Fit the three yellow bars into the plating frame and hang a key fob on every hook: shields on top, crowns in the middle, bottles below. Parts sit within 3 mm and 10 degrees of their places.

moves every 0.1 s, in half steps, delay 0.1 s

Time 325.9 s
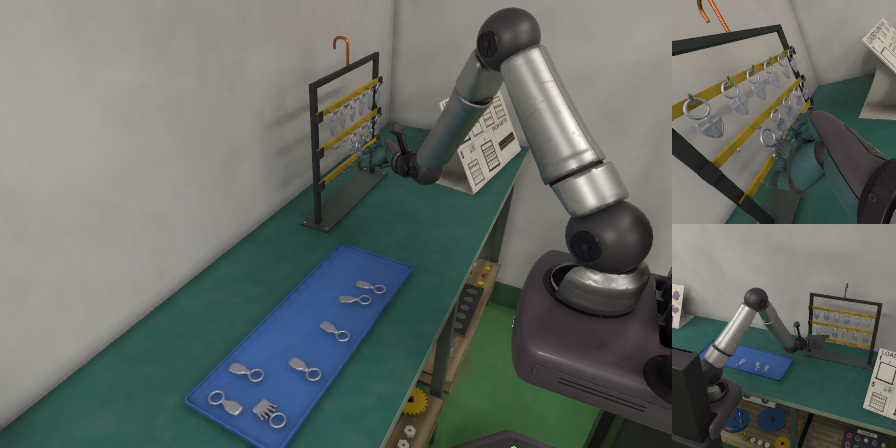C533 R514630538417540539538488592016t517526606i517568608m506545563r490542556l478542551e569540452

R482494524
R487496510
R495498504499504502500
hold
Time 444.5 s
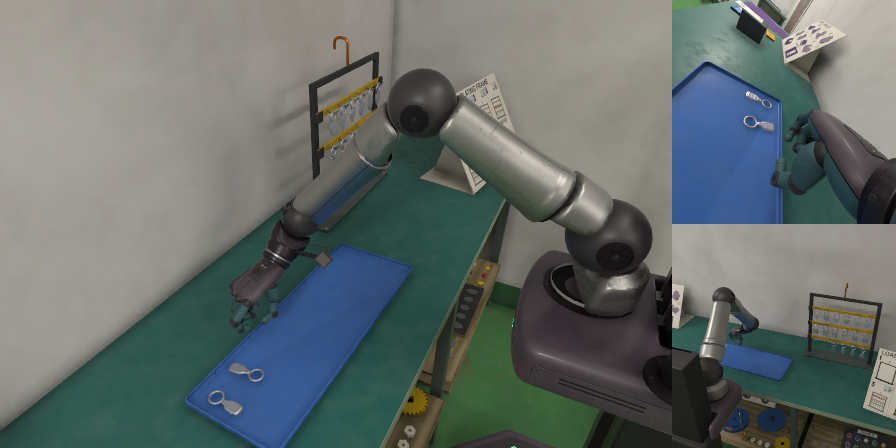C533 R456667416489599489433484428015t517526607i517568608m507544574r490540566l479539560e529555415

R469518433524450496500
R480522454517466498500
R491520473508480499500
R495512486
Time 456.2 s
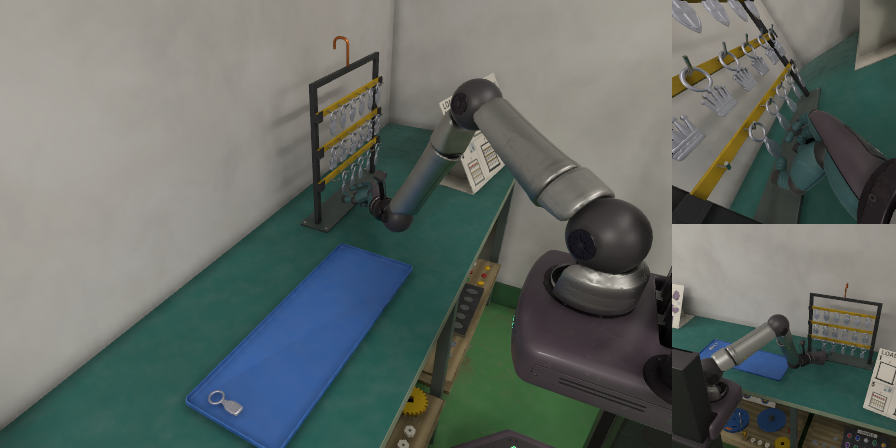C533 R505662547416526547548498588013t517527607i517566608m506544572r490540563l478539556e568574474

Rm500500501r500500502
Rr500500502l500500501
Rr500501501l500500501
R509496495l500500501
R517496488t500499500i500502500
R524496476494494498500
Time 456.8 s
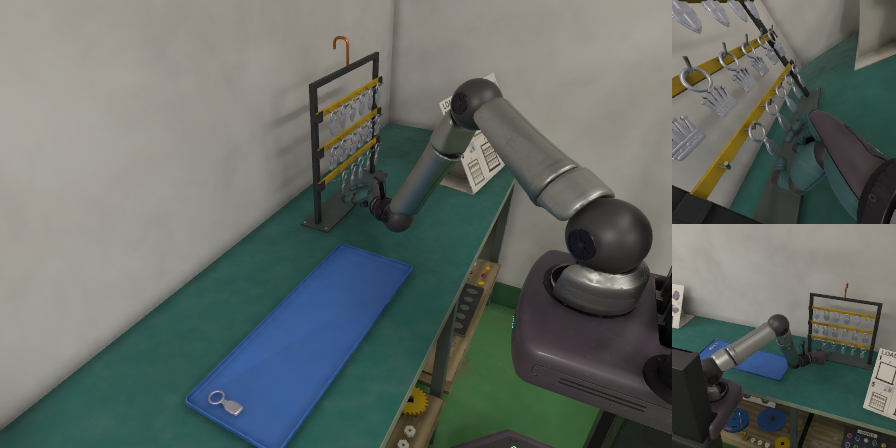C533 R505662547416526547548498588013t517527607i517567608m506544574r490540566l479539559e568574474

R525498458485486493500i500501500
R515498435470474487500
R503500411456462481500
R487500389447454474500
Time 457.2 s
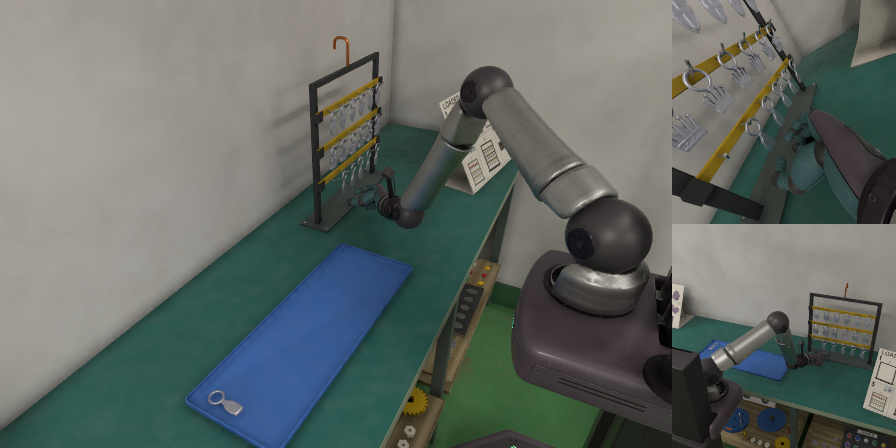C533 R508662540413534537541505591015t517526607i517568608m506544574r490540566l479539559e571568473

R477500376442450470500
R469500364442448467500
R461500358443448466500
R455500356449450465500
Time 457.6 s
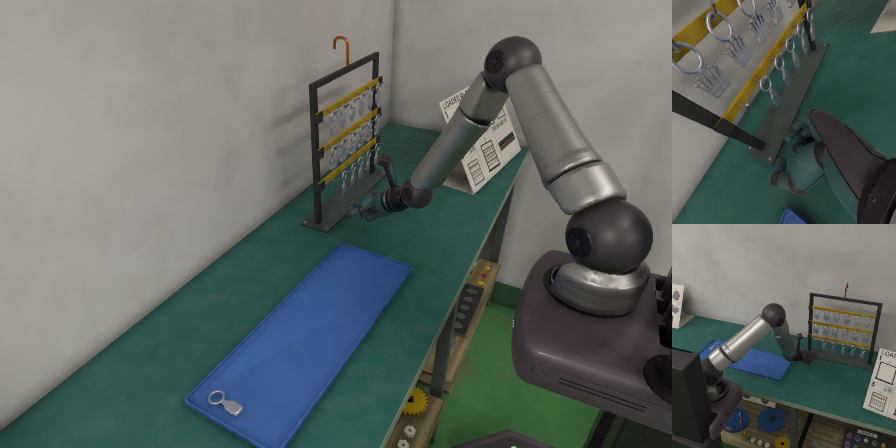C533 R504663518415553499518531593015t517526607i517568608m506544574r490540566l479539559e579554468

R449498354453454463500
R446498354460458464500
R443496352464462465500
R438498351471466465500
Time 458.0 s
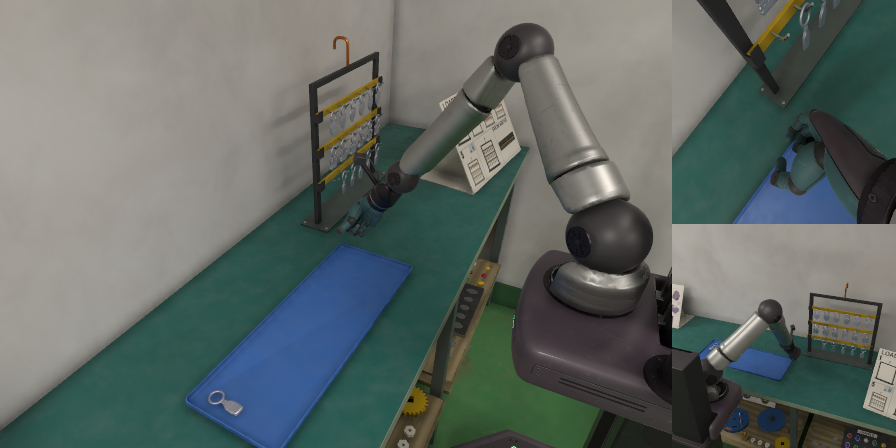C533 R498664497429563468505550586015t517526607i517568608m506544574r490540566l479539559e582548465

R438496351477470467500e426482452
R437498350485474468500e413482440
R438498351490476467500
R436498351496480469500
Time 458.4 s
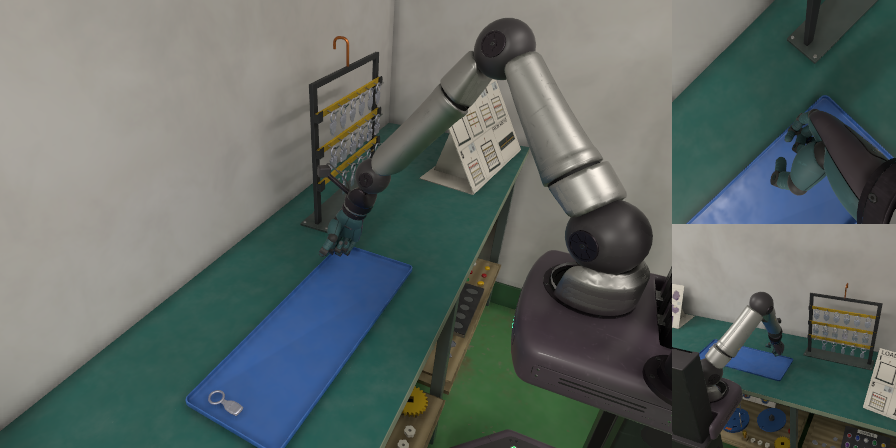C533 R487664469452569446501562578015t517526607i517568608m506544574r490540566l479539559e571545457

R434498350503482470500
R434498350509486472500
R434498350516488472500e401496373
R434500347522492472500e406504364
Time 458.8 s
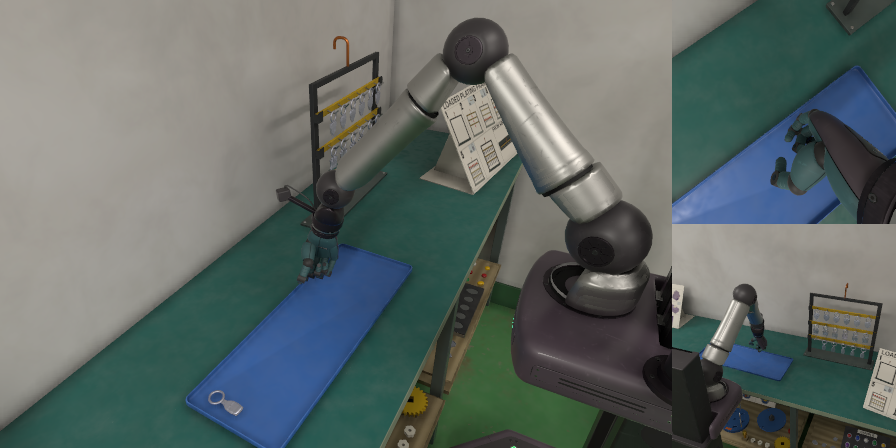C533 R477664444470577443504560580015t517526607i517568608m506544574r490540566l479539559e554542441

R432500349528494474500
R431502348535496474500
R431502348541496476500
R431504348548498477500
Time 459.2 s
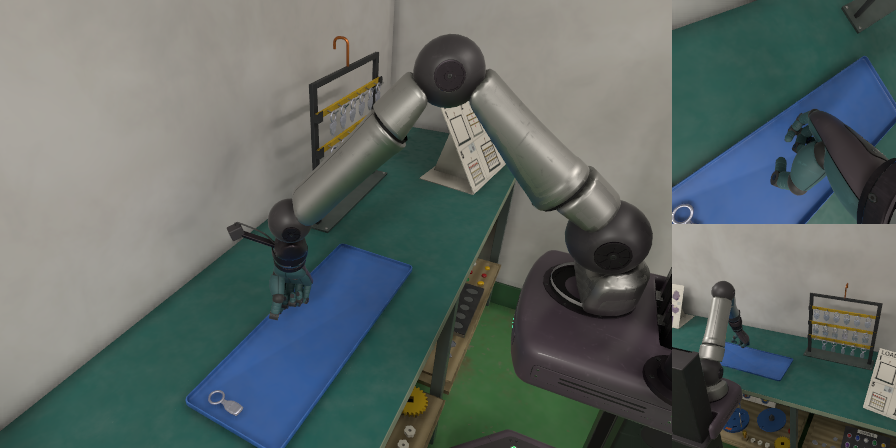C533 R468665423483587453509549587015t517526607i517568608m506544574r490540566l479539559e539544419

R434510350554500479500e431586335
R440516365558502481500
R451520386554502486500
R467524419541502489500
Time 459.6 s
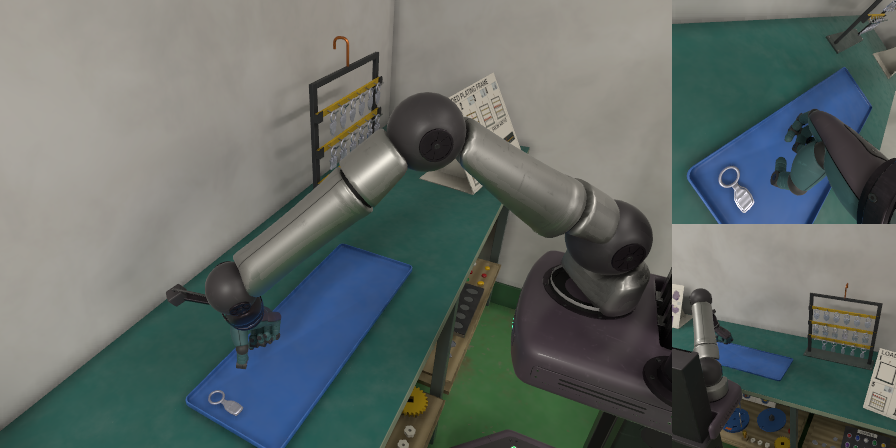C533 R456667398496599484514516598015t517526607i517568608m506544574r490540566l479539559e527555392

R480526447528502494500
hold
R497510490506500499500
hold
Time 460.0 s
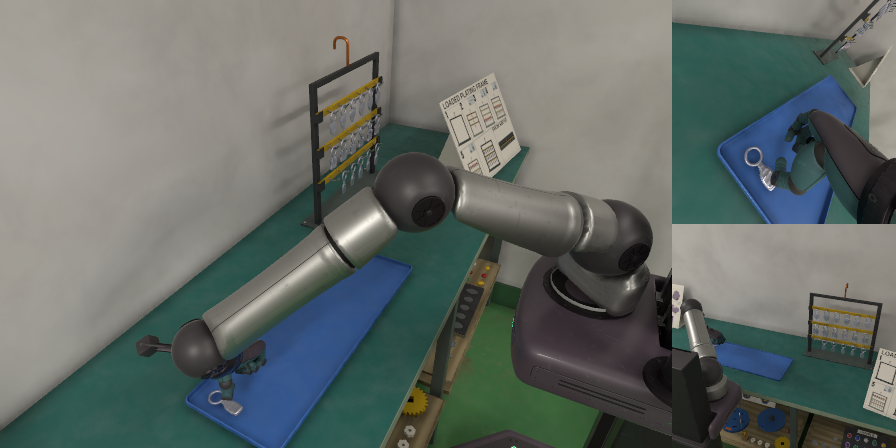C533 R452671390500600500515500599015t517526607i517568608m506544574r490540566l479539559e523569378

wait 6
R503498502
hold
hold
hold
R490506503
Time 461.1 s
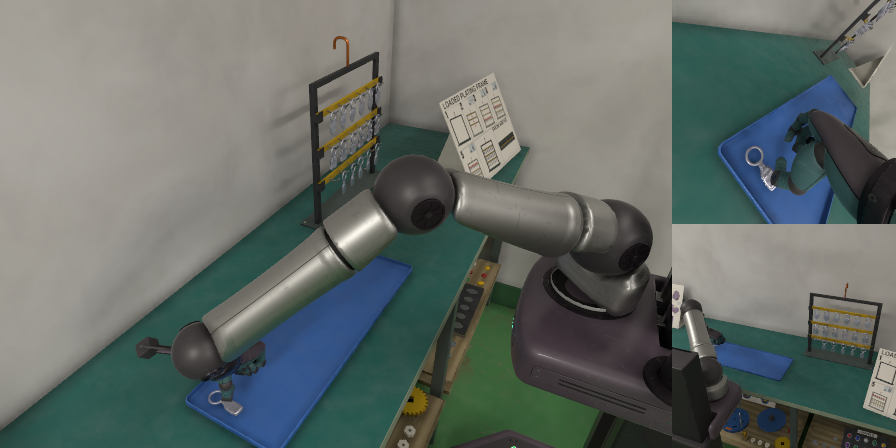C533 R452672390500600500515500599015t517526607i517568608m506544574r490540566l479539559e522570378

R478512506
R467522507
R464524507
R472526506
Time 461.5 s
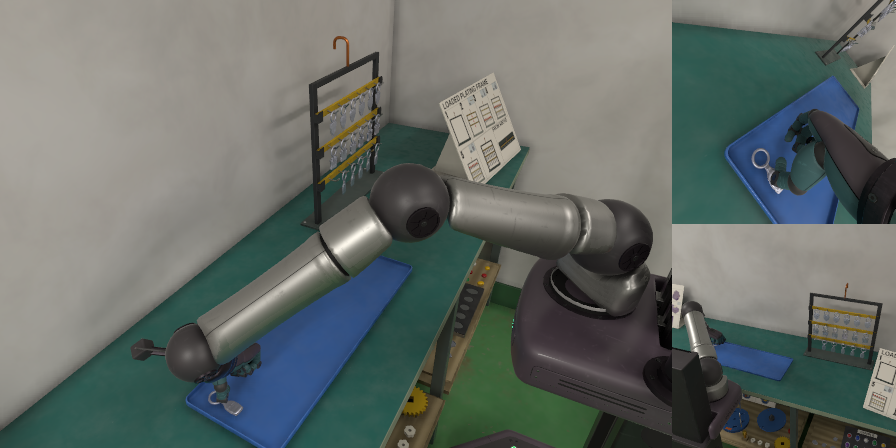C533 R449673390500600500515500599015t517526607i517568608m506544574r490540566l479539559e521574378

R482524504
R493518502
R499512502
R507508508
